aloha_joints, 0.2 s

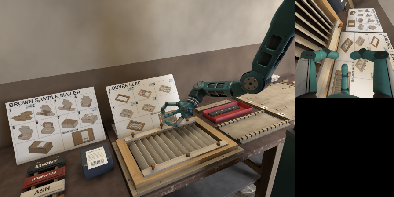R joints -29 10 68 52 -82 -21, 368 372 913, 23 90 -38, 86 0 52, 33, tips 0 -26 137, 21 12 136, -21 12 136. Torso joints 824. Base. Camera -435 578 1369, 91 -15 -38, -19 -98 -8
[-0.506, 0.166, 1.185, 0.915, -1.432, -0.367, 0.23, 0.000, -0.026, 0.137, 0.021, 0.012, 0.136, -0.021, 0.012, 0.136, 0.824, 0.000, 0.000, 0.000]

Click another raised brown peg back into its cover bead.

[-0.504, 0.165, 1.196, 0.918, -1.439, -0.364, 0.23, 0.000, -0.026, 0.137, 0.022, 0.012, 0.136, -0.021, 0.012, 0.136, 0.824, 0.000, 0.000, 0.000]
